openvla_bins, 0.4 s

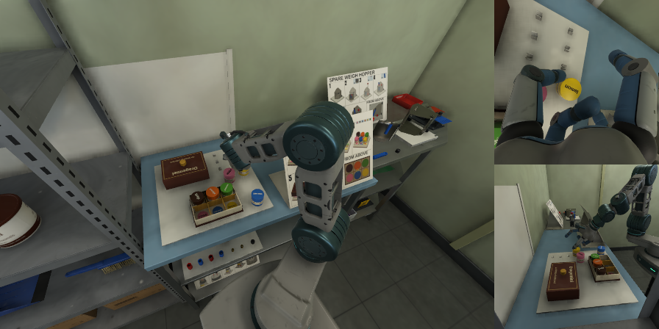R -17 -19 837, 5 12 99, 100 7 -6, 58, tips 0 -39 157, 83 0 158, 0 39 158, 24 0 98. Base. Camera 672, 1 -70 -71

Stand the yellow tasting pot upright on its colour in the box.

128 144 143 128 128 128 93 128 128 128 128 128 128 128 128 128 128 128 128 128 128 128
